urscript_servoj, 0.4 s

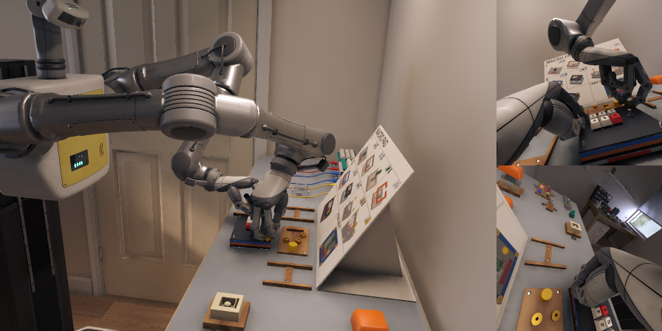R joints 99 22 -105 57 -71 106 -11, 619 -63 44, 1 0 -100, -51 -86 0, 0, tips 18 44 132, 23 48 131, 7 68 136, -11 45 61. L joints 111 24 -126 129 -163 92 -9, 575 48 36, 57 -29 -77, -82 -21 -53, 0, tips 19 -52 130, 25 -62 135, 7 -64 135, -11 -45 64. Torso joints 649. Base. Camera 708 -916 481, -16 94 -30, 98 18 2
servoj([1.7238, 0.3773, -1.8356, 0.9954, -1.2342, 1.8473, -0.1896]) # right
rq_move(255) # right
set_thumb([0.018, 0.044, 0.132]) # right
set_index([0.023, 0.048, 0.131]) # right
set_middle([0.007, 0.068, 0.136]) # right
set_ring([-0.011, 0.045, 0.061]) # right
servoj([1.9346, 0.4210, -2.2031, 2.2430, -2.8440, 1.6061, -0.1627]) # left
rq_move(255) # left
set_thumb([0.019, -0.052, 0.130]) # left
set_index([0.025, -0.062, 0.135]) # left
set_middle([0.007, -0.064, 0.135]) # left
set_ring([-0.011, -0.045, 0.064]) # left
set_torso([0.649])
set_base([0.000, 0.000, 0.0000])

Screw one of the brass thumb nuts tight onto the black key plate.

servoj([1.6455, 0.3803, -1.7879, 0.8379, -1.0452, 1.8952, 0.1643]) # right
set_thumb([0.017, 0.059, 0.127]) # right
set_index([0.024, 0.052, 0.133]) # right
set_middle([0.006, 0.051, 0.128]) # right
set_ring([-0.011, 0.046, 0.060]) # right
servoj([1.9243, 0.4193, -2.2066, 2.2337, -2.8480, 1.5899, -0.1622]) # left
set_thumb([0.017, -0.044, 0.133]) # left
set_index([0.025, -0.059, 0.134]) # left
set_middle([0.007, -0.060, 0.134]) # left
set_base([0.000, 0.000, 0.0004])
